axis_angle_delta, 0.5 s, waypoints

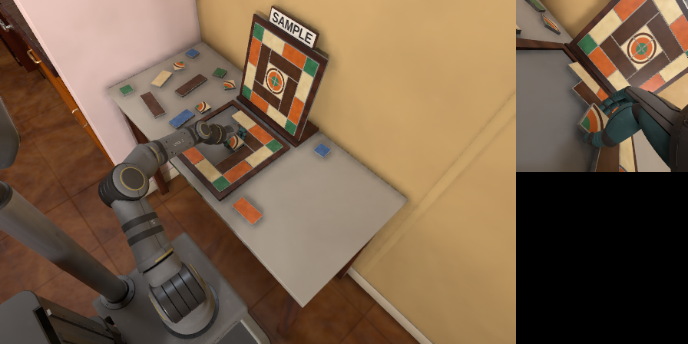R 507 357 36, 21 -3 -98, 98 -1 21, 43, tips 12 10 105, 17 65 105, 3 66 105. Base. Camera 60 -252 960, 38 41 -83, 74 -67 1

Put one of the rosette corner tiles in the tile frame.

position: -0.1 -0.3 -0.7; rotation: -1.00 -0.07 -0.05 0.1; gripper: 2.9; thumb: 0.0 0.3 0.0; index: 0.0 -0.2 0.0; middle: 0.0 -0.1 0.0
base: 0.0 -0.1 0.0
